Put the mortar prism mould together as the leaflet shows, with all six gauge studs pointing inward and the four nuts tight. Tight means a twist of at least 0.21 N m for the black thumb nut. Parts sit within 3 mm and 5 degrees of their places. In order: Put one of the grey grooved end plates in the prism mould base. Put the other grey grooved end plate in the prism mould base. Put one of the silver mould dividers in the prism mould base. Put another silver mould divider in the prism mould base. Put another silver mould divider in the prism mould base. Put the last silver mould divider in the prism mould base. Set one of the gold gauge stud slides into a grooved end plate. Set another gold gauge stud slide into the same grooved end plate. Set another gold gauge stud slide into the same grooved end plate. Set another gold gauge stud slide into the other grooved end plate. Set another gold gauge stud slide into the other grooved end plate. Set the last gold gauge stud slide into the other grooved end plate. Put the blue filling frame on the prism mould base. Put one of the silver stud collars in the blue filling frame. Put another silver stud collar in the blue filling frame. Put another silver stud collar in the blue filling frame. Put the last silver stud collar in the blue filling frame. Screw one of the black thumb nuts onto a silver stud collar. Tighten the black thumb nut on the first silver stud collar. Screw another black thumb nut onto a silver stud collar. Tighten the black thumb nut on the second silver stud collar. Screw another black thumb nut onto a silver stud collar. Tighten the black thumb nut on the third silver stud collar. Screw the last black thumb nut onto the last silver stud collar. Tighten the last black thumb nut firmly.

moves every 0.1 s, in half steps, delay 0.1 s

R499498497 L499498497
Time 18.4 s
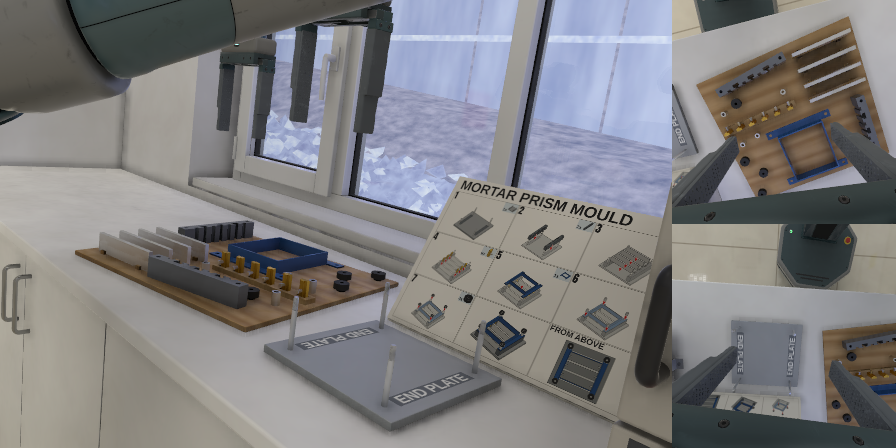C511 R499510444500600500439500579128e526462366 L457522539500600500439500579128e375466558

B500499497
B500498489
L499498497 B500495479
R500500496 B499493467
B499490457
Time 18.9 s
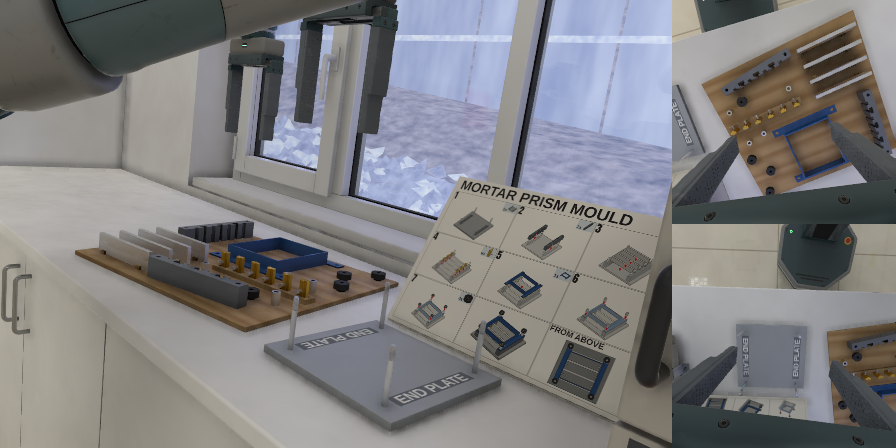C511 R501510439500600499442501582128e525462361 L463522535500600500442500582128e380466557

B499488447
B499486439
B498485431
B498484425
B498483420
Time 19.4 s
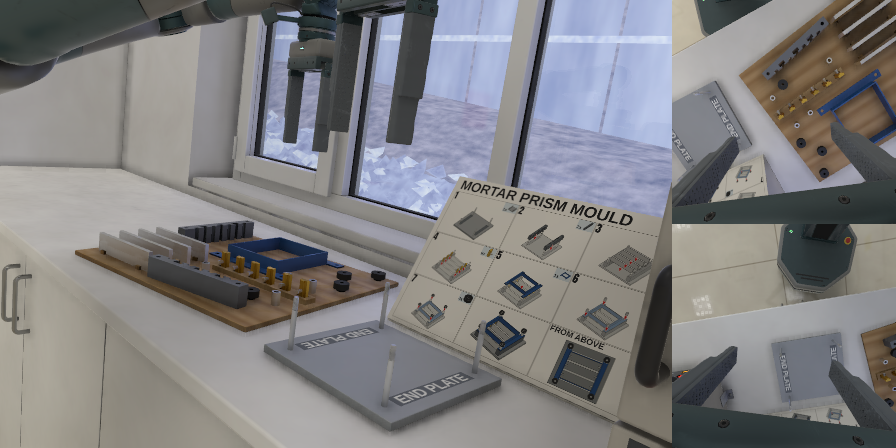C511 R510510405500600500461500592128e517462327 L493522507500600500461500592128e414466548

B498482417
B498481416
B498481416
B498482417
B498483420
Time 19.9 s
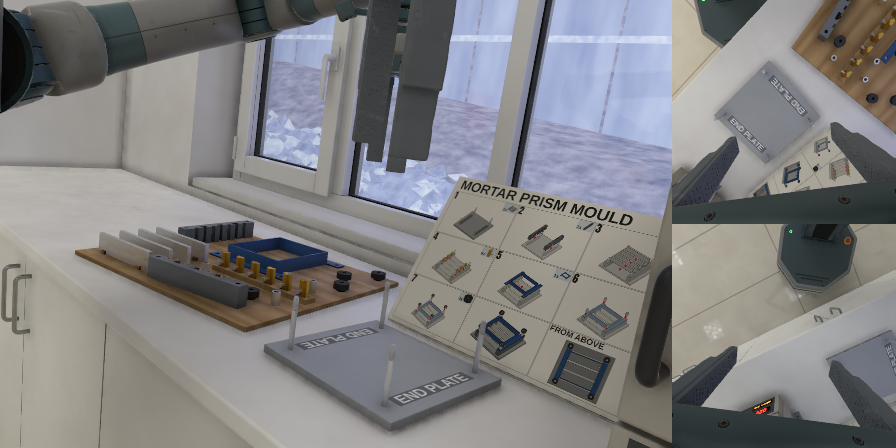C511 R509510357500600500489500599128e494462281 L523522459500600500489500599128e459466522

B498484426
B498485432
B499487439
B499489448
B499491458
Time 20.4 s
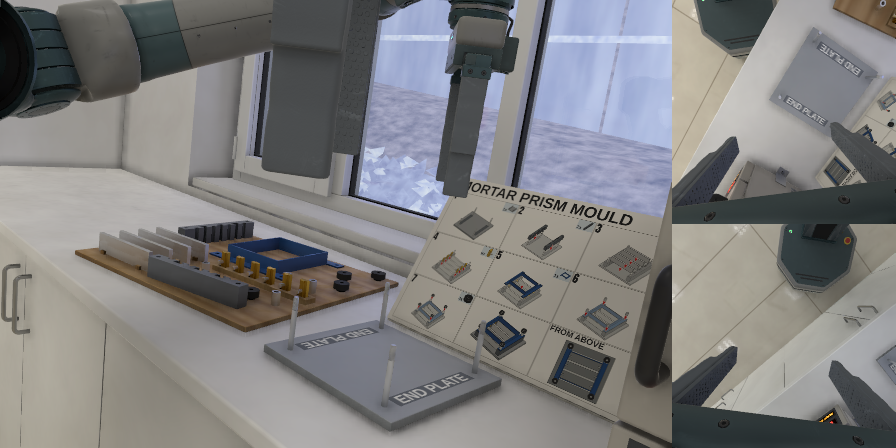C511 R498510319500600500514500599128e463462247 L536522415500600500514500599128e491466490

B499493468
B500495479
hold
hold
hold
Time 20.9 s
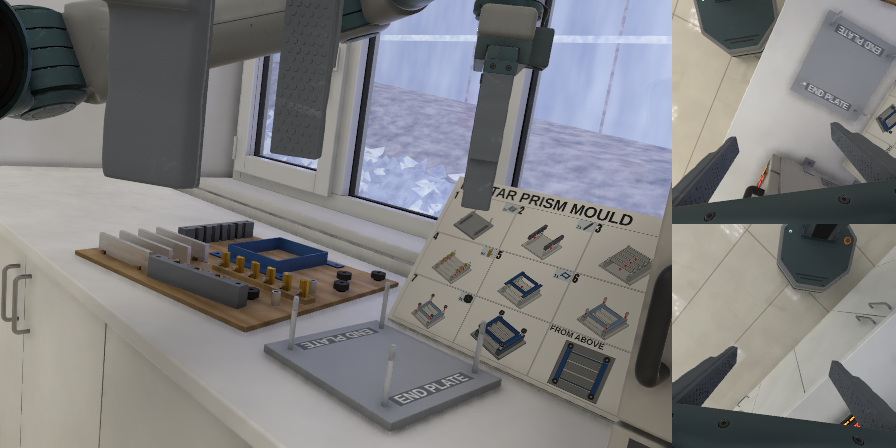C511 R492510306500600500522500597128e448462237 L538522399500600500522500598128e501466475

hold
hold
hold
hold
Le511522496
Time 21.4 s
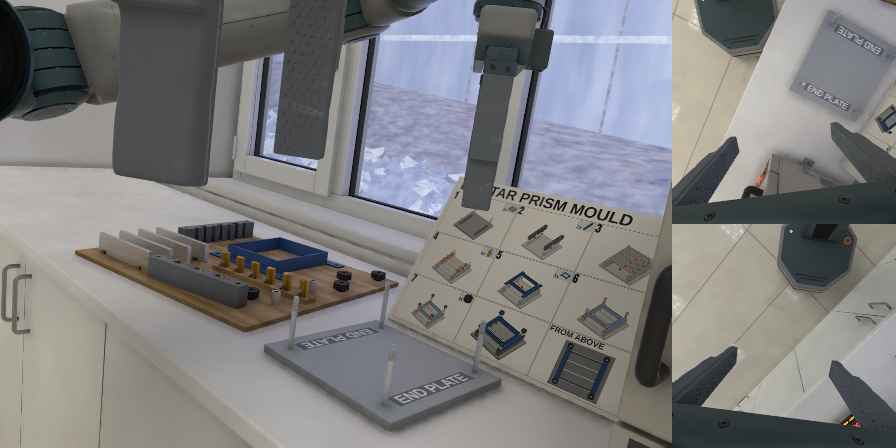C511 R492510307500600500522500598128e449462237 L538522400500600500522500598128e501466475

Le518540495
Le523556493
Le527566490
Le526568488
Le525568485
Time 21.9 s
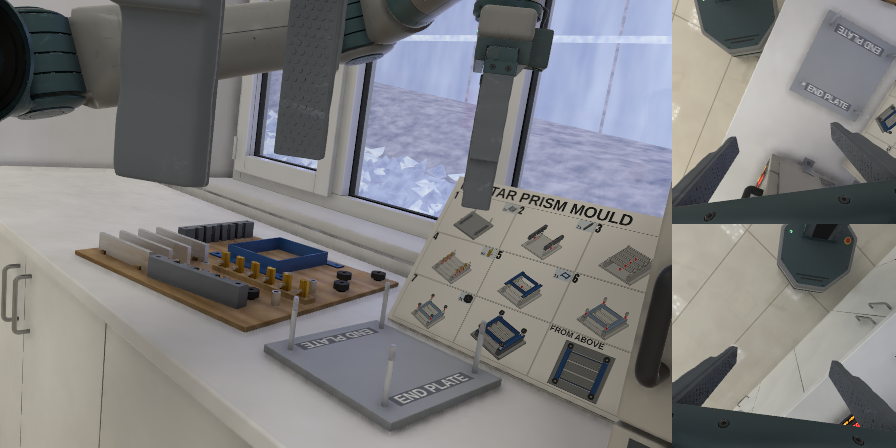C511 R492510307500600500522500598128e449462237 L538522400500600500522500598128e503473475

Le524566480
Le523568478
Le523564475
hold
hold
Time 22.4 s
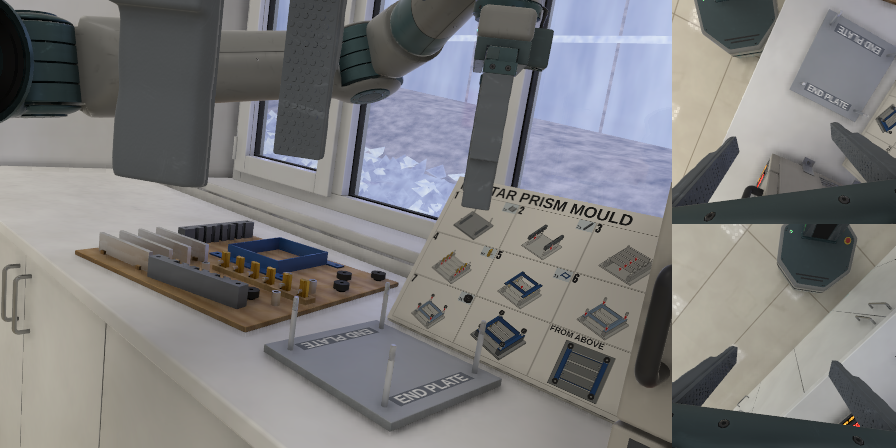C511 R492510307500600500522500598128e449462237 L538522400500600500522500598128e508486472

hold
hold
hold
L487504514500496500500
L474510532500490500500e482492540
L455518559500474500500e458470576
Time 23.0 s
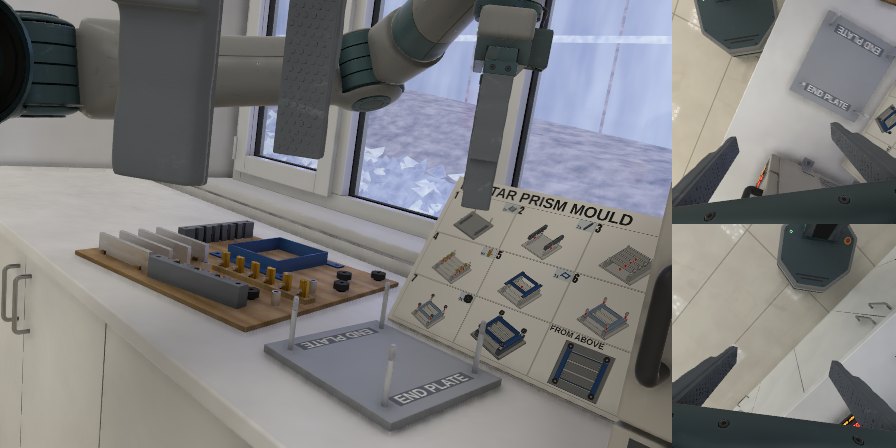C511 R492510307500600500522500598128e449462237 L538522400500600500522500598128e509489472

L439524584500456500500e436454605
L421532609500434500500e413452627
L407538625500418500460e399474638
L400542635497408501460
L397544637497404501460
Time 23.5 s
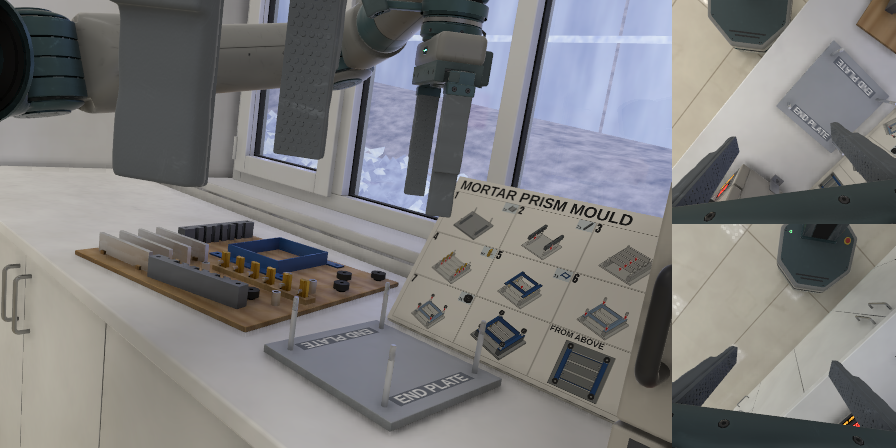C511 R492510307500600500522500598128e449462237 L527527416501600501490500600123e495482492

L396544639499402502460
L396544639499402502460
L394544638501402503486
L394544638501402503500
L393544636501402503500
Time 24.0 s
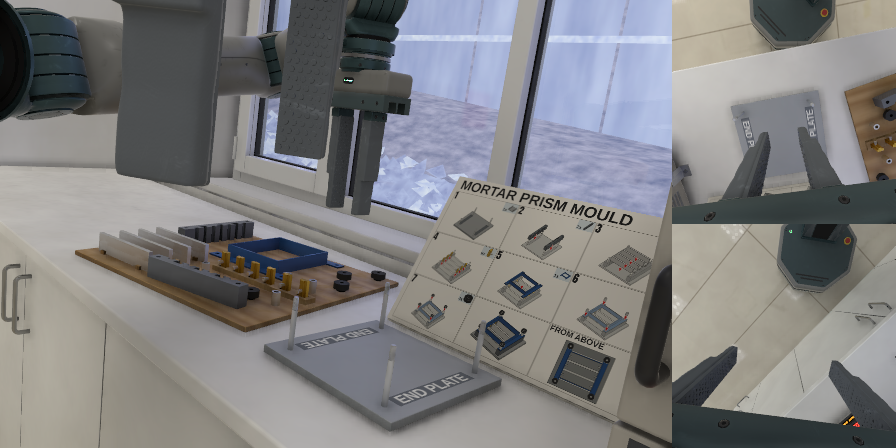C511 R492510307500600500522500598128e449462237 L507537444501600499430501572040e470490518

L391544635501402503500
L390544634502402501500
L389546631502402501500e305568551
L388548629502402501500e301566534
L387550626499402502500e287546518
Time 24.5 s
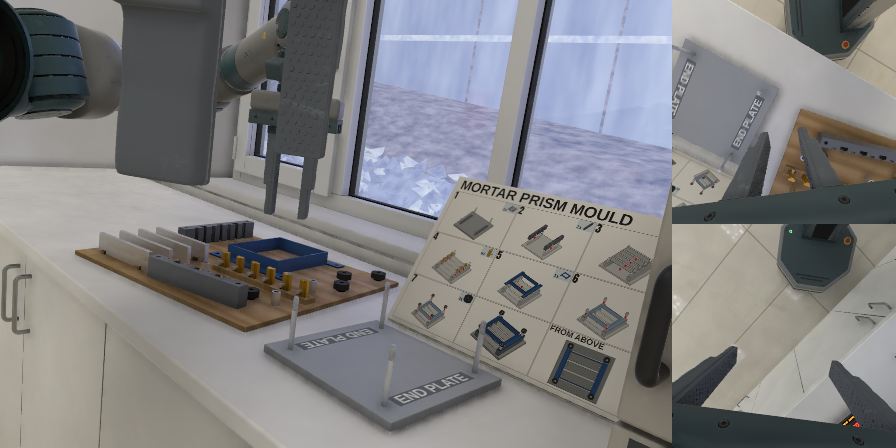C511 R492510307500600500522500598128e449462237 L485546471501600500401501512040e433503534

L386556623499402502500e273504501
L383560620502402501500e268460483
L384566614504404502500e282450467
L389574603504406500500e309466456
L407584578503418499500e353492456
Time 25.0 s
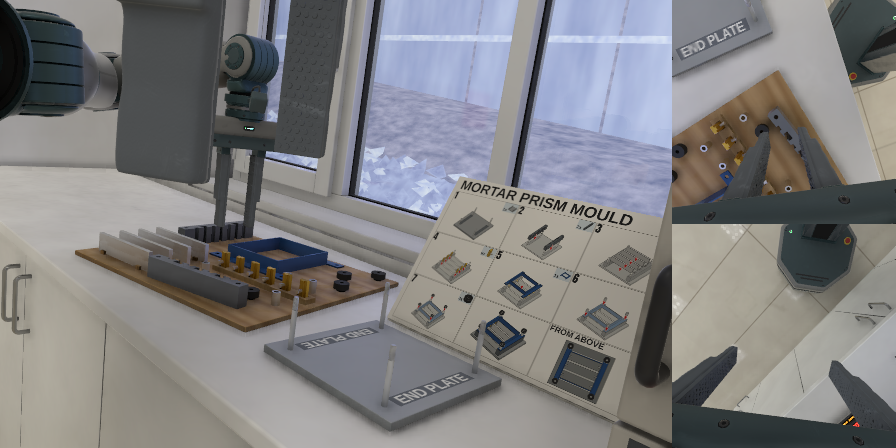C511 R492510307500600500522500598128e449462237 L463558496500600499416499447040e388504534

Re502504501 L427590552503434499500e396508463
Re502500501 L454580527500458500500e440514477
L475562511e475510488
L488536501e489510495
hold
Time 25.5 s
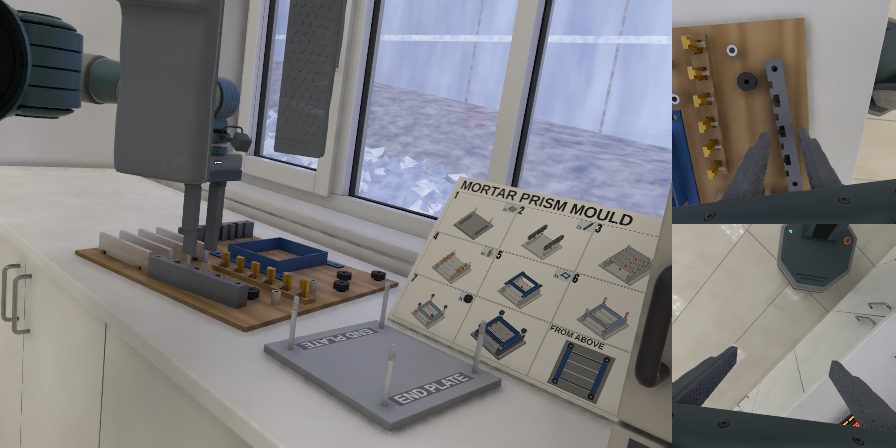C511 R492510307500600500522500598128e449463237 L449575507500600499445500416040e367504527

L496502498503498499500
hold
hold
L498498499500500500500
L499506497
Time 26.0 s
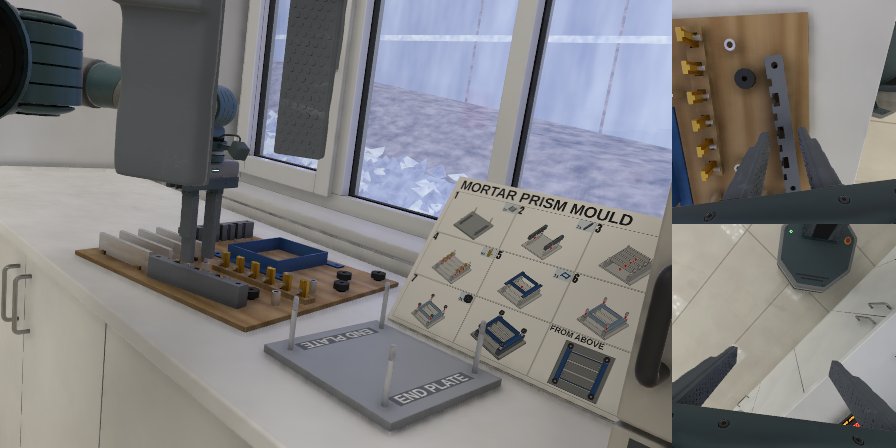C511 R492510307500600500522500598128e449462237 L449577507500600500447500415040e366505527

L499520497
L499538497
L499554497
L498556499e505518503
L496548498e504514502
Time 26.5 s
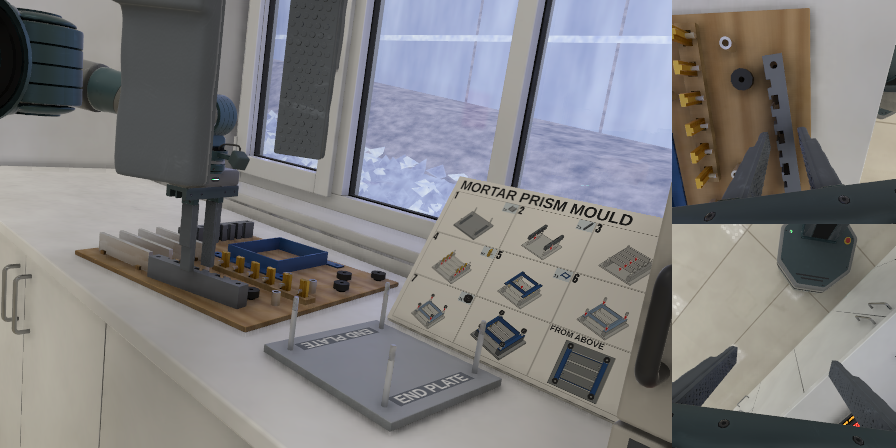C511 R492510307500600500522500598128e449462237 L449582507500600500447500415040e367506527

L496532498e502510501
Le502504501
hold
hold
L498498499501500498461
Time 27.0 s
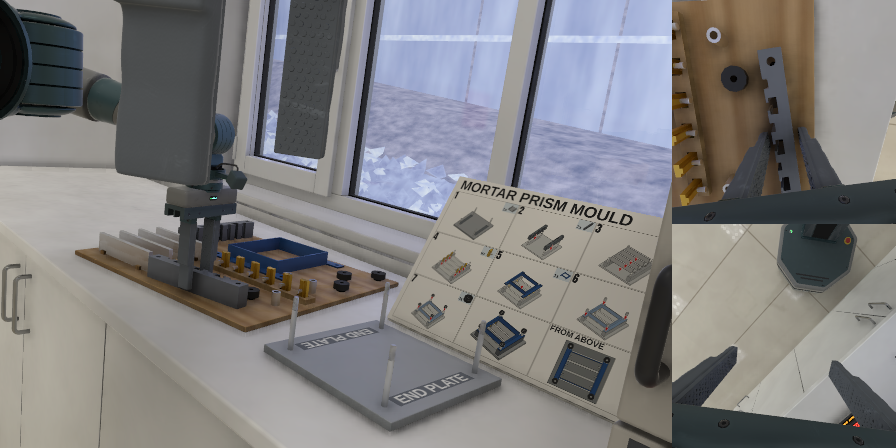C511 R492510307500600500522500598128e449463237 L449589506500600500447500415040e368508528

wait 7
L498496499
hold
hold
L498478499
L499456497500506500500
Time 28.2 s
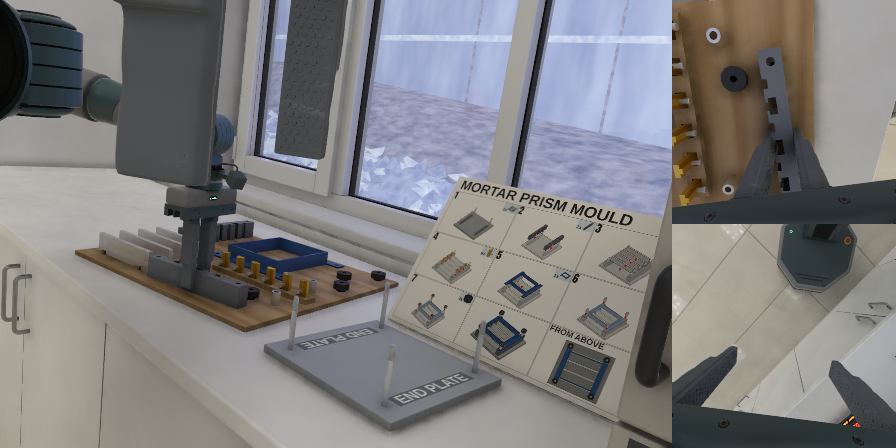C511 R492510307500600500522500598128e449463237 L449589506500600500447500415025e368508527

L505420494500522500500e507478503
L516390485500544500500e520476509
L543368469501570498500e557474524
L570370453501588498500e601478538
L600392436500600500500e650484547
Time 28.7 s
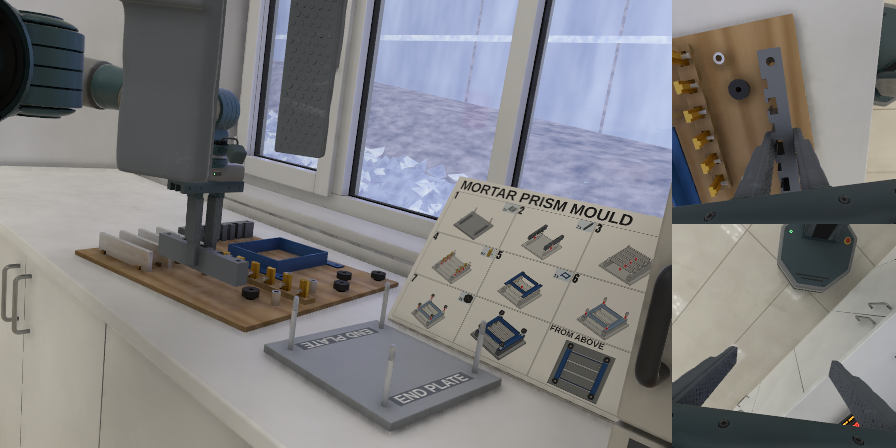C511 R492510308500600500522500598128e449463237 L451575505500600500431500427025e370504528

Re502500501 L621420424502604501500e684490545
L635454417500606500500e704494535
L640462413500606500500e708496521
L640470411500606500500e707498505
L639474410501604498500
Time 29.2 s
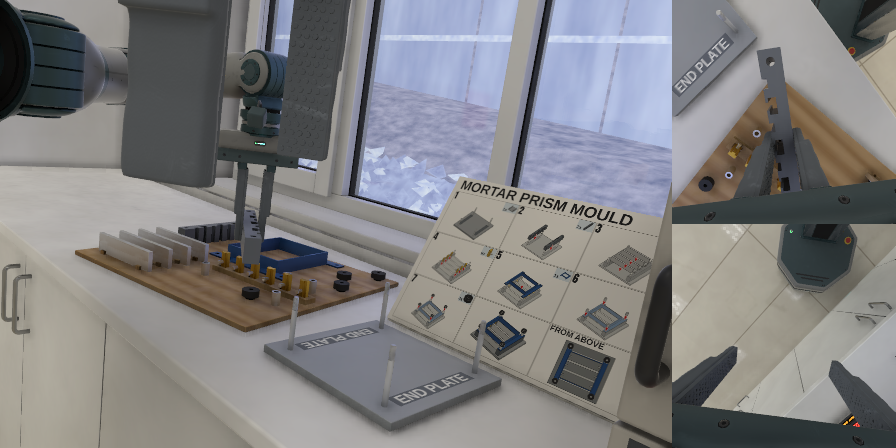C511 R493510308500600500522500598128e449463237 L475562492499600500400499490025e404502536

L639484410501604498500
L635492413501600498500
L625498421501588498500
L609504431501570498500
L575512451499546497500
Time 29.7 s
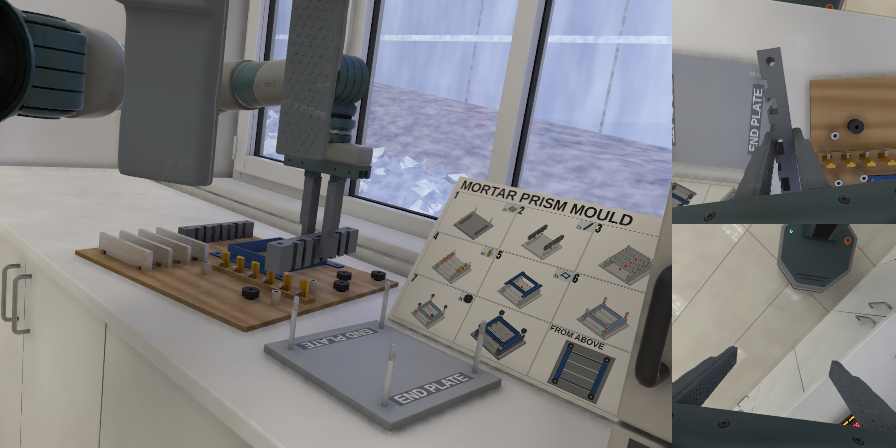C511 R492510307500600500522500598128e449462237 L503560475500600501419499558025e441502532

L545516470498524499500
L517512486
L503502495500502500500
L498494499501500498500
hold
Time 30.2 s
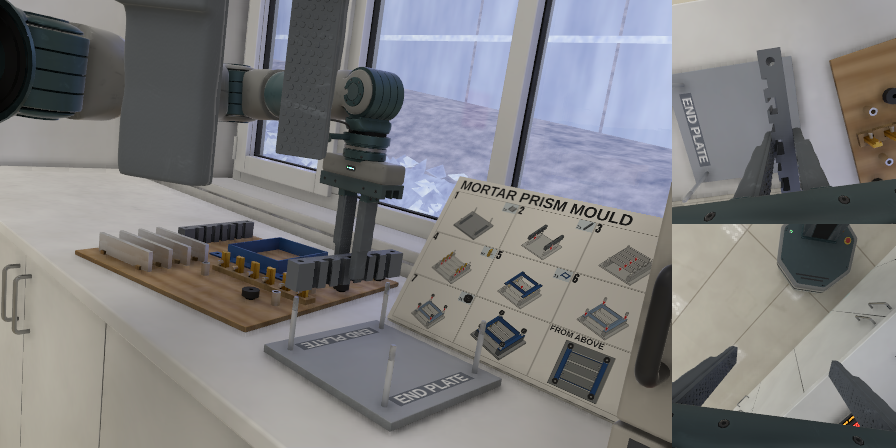C511 R492510308500600500522500598128e449462237 L513565468500600500433500574025e453503528

hold
L496488498
L496490498
L497494497
L497500497500500500500
